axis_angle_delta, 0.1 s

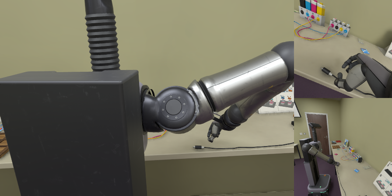R 444 -234 43, -3 45 -89, 100 8 0, 9, tips 14 24 90, 15 55 92, 6 37 62, -8 34 55. Base. Camera -436 -234 490, 92 26 -29, 26 -96 -6

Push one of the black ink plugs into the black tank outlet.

position: -0.1 0.4 -0.5; rotation: -0.69 0.72 0.00 0.1; gripper: 0.9; thumb: 0.0 -0.1 0.0; index: 0.0 0.0 0.0; middle: 0.0 0.0 0.0; ring: 0.0 0.0 0.0
base: 0.0 0.0 0.0
